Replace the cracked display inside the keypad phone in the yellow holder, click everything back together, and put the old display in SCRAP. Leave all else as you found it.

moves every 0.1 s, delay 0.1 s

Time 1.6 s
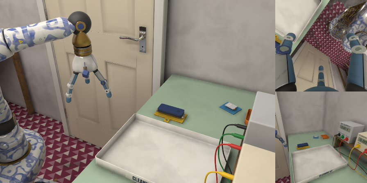C531 R456617449499600500404499529142t500418647i571541647m429541647e380575428

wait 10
B501500498
B505500494
B510501488
B516501481
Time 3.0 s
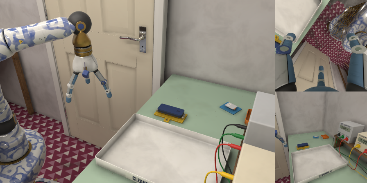C531 R456617449499600501405499530142t500418647i571541647m429541647e380575428

B521501475
B525501470
B530501464
B534502458
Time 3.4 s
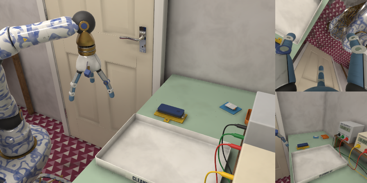C531 R459617450499600501407499538142t500418647i571541647m429541647e382575435

B538502453
B542501450
B546501445
B548501442
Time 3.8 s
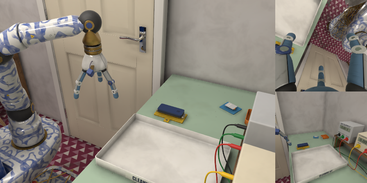C531 R465617452499600501414499551142t500418647i571541647m429541647e386575447

B550501438
B553501436
B555501434
B555501433
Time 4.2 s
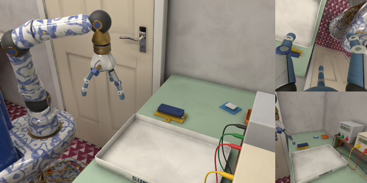C531 R472617452500600501423499564142t500418647i571541647m429541647e394575462

B556501432
B557501432
B557500432
B555500432
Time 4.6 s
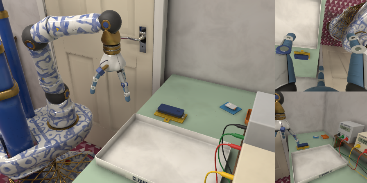C531 R480617452500600501437499578142t500418647i571541647m429541647e406575477

B554501434
B553501436
B550501439
B548501442
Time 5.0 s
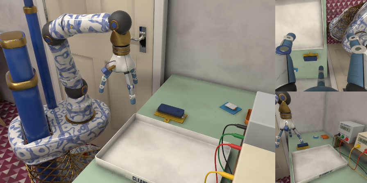C531 R489617449500600501456499590142t500418647i571541647m429541647e420575489

B544502446
B541501450
B538501455
B534501459
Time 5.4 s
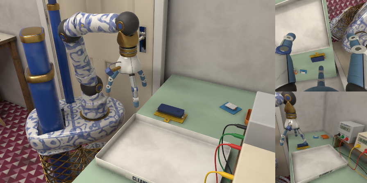C531 R494617447500600501469499595142t500418647i571541647m429541647e434575497

B529502465
B524501470
B520501476
B515501482
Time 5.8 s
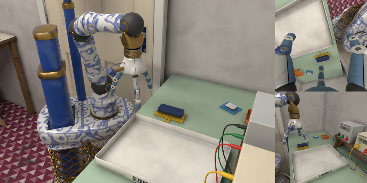C531 R498617444500600501481499598142t500418647i571541647m429541647e444575500

B509501489
B504500495
hold
hold
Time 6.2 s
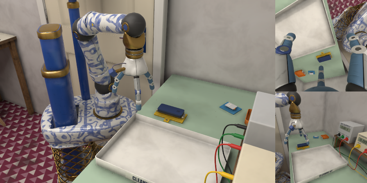C531 R499617443500600501483499599142t500418647i571541647m429541647e447575501

hold
R508506506500505499500t500502500i499499500m501499500
R516512512500511498500t500507500i494497500m506497500
R523517517500516498500t500512500i490494500m510494500
R526519519500518497500t500511500i490495500m510495500
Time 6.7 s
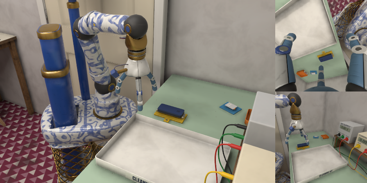C531 R501619444501600501488499599142t500419647i570540647m430540647e448574504

R528520521500518497500t500509500i491495500m509495500
R527521521500518497500t500506500i491495500m509495500
R527521520500519496500t500505500i491494500m509494500
R527520521500519496500t500505500i491495500m509495500
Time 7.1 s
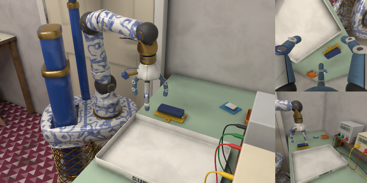C531 R514628454505600500518499598115t500434647i557533647m443533647e454571512

R528520521501519496500t500506500i491495500m509495500
R528520521501518497500t500507500i491495500m509495500
R527520521500518497500t500508500i491494500m510494500
R527520521500519496500t500508500i490494497m510494497
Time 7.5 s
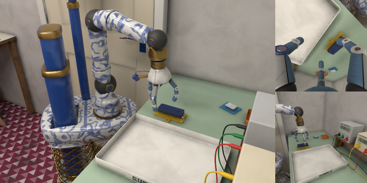C531 R524636462509600499542497591097t500440647i547527647m453527647e459570517

R527520521500519496500t500508500i491495495m509495495
R528521521500518496500t500508500i496498498m504497497
R528521521500518496500t500509499i498499497m502499497
R527520520501518496500t500504498i499499499m501499499
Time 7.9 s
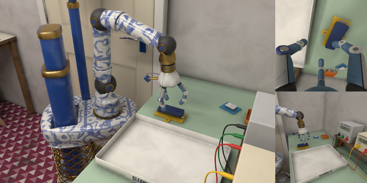C531 R538646472512599495567495574071t500451647i535520643m465520643e464570520

R524517518501516497500t500510498i486492494m514492495
R519514515500513498500t500502499i500500499m500500499
R511507509500507498500t500507499i495497499m504498499
Rt500517494i486492494m514492494
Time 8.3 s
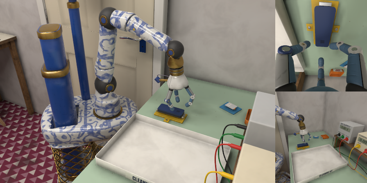C531 R547653479514599493582492557056t500459645i529517641m471517641e472570526

Rt500500497i504503501m495503501
R499500499500500500500
R500501499
R501507498i506503501
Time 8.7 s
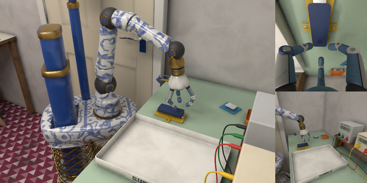C531 R549654481515598492584491554052t500464642i529517641m471517641e472570526

R501514497500501500500t500499500
R500517497
R500515499
R500512500
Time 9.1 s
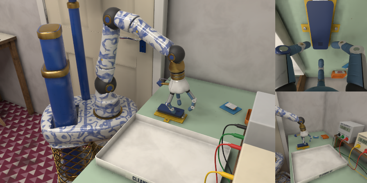C531 R549659480515599492584491553064t500460642i534520642m465520642e476571527

R500507500
R500503500
hold
hold
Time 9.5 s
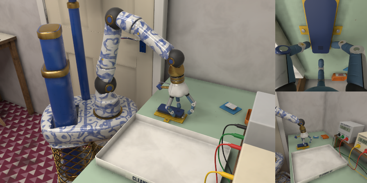C531 R549663479515598492584491553064t500460642i534520642m465520642e477571528

hold
R500500500t500504496i495497494m505497494
R500501500t500512491i490494491m510494491
Rt500512491i490494492m511494492
R500501500t500505499i502501501m509495496
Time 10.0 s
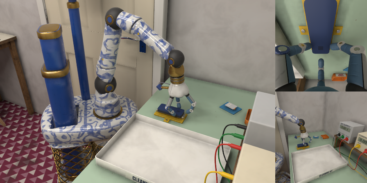C531 R549663479515598492584492553051t500465637i529517636m472516635e478571528

Rt500495505i501500500m502499500
Rt500499505i495496498m501500500
Rt500499503
Rt500506495i492495494m503498496
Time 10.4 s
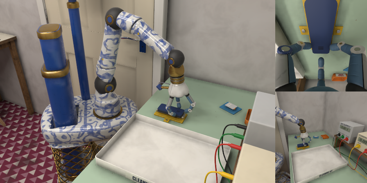C531 R549663479515599492584492553048t500463640i528517635m477514634e478571528

Rt500509493i492494495m504497497
Rt500509493i492494495m504497497
Ri491493495m503498498
R501499500t500508496i490492494m503498498
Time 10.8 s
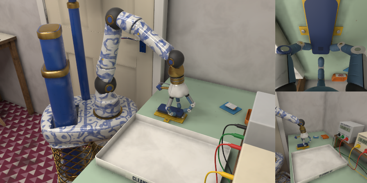C531 R549663479515599492584492553044t500465636i528518634m481511630e478571528

Rt500509496i489491494m503499499
R501498500
R501498500t500511496i489490493m503499499
R501498500i488489493m502498499
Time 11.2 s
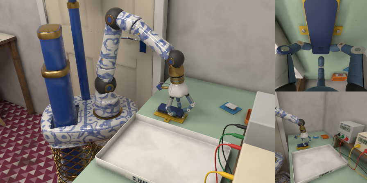C531 R549663479515598492584492553042t500464636i527518634m483510629e478571528

R501498500t500512495i487488492m503498498
R501498500
R501497500t500513495i486487492m502499499
R501497500
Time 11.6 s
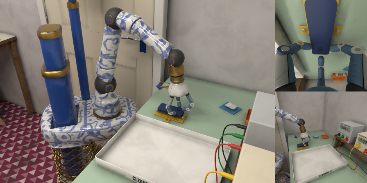C531 R549662479515599492584492553040t500464636i527518634m486508627e477571528

R501496500
R501494500
R500490500
R501485500
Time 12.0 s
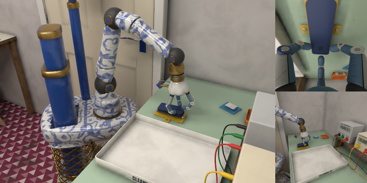C531 R549660479515599492584492553039t500464636i526518634m487508627e476571528

R501482500
R500484500t500514494i490485492
R500490500
hold
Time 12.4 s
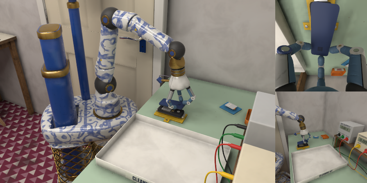C531 R549654480515598492584491553038t500464637i522519633m487508627e473570526

Ri493483492
hold
R501500502t500513495i495483493
R507499512500499501500t500511495i496484494m498501501
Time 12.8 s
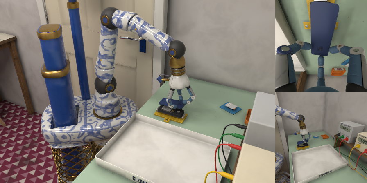C531 R549653480515598492584491553038t500464637i523519633m487508627e473570526

R516499524500498503500i497485495m497502502
R524499536500498504500t500510496i496487495m496502502
R529498543500497504500t500510496e523506522
R531498548500497504500t500509496i495489496m498501501
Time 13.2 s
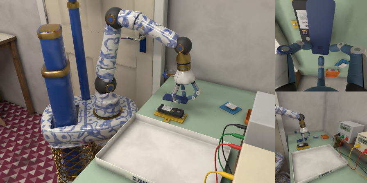C531 R556653491511599492583495555041t500463637i527517633m484509629e477571530

R531498548499497505500
R530498547500497505500i495490496
R530500547500497505500
R526508539500497504500
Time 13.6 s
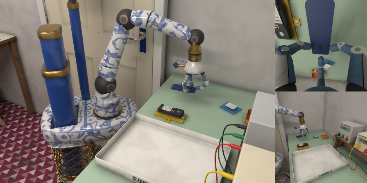C531 R568652509505599491581501558043t500464637i527517634m483510629e489576540

R519518529t500508497
R510526515501499501500m499501500
R504528505
R501528500
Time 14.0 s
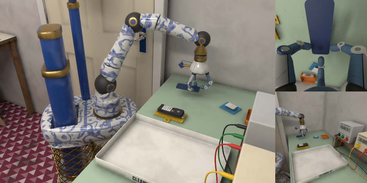C531 R576660522500600491579505561043t500463637i527517634m482510629e498581547

R499525500e505504506
R499519500
R500511500
R500505499
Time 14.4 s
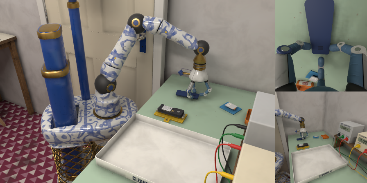C531 R576670522501600491579505561044t500463637i528517634m482511629e501583549

hold
hold
R500499500t500506498i495494497
R500498500t500502499i498498499
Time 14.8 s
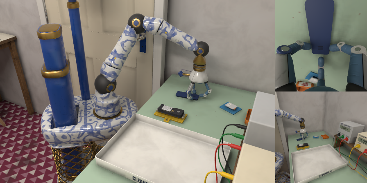C531 R576670522501600491579505561044t500463637i527517634m482511629e501584549

R500497500t500499501i500500501
R500496500t500498502i502501502m499501500
R500494500t500498502i503501503m498501500
R500490500t500496504i505503506m491505504
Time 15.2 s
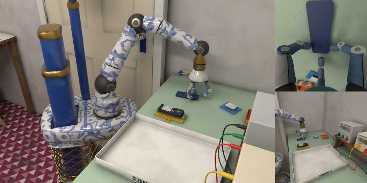C531 R576669522501600491579505561045t500462638i528517635m482511629e501583549

R500478500t500497505i506503507m486508511
R497467497t500499503i504501505m487507511
R485470486500501498500t500500502i502500502
R473479473499502495500t500499501m496502503
